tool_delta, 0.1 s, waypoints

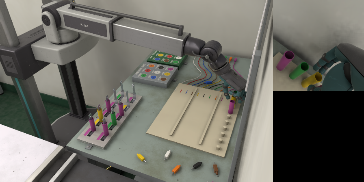R 358 658 847, 0 100 0, 88 0 -47, 32, tips 15 24 122, 24 71 123, 6 72 123, -8 31 78, -18 32 70. Base. Camera 1517, -4 57 82, 100 7 0

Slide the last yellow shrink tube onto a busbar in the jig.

R500500504500500500501t500500500i500500500m500499499r500500499l500499499 B500500500
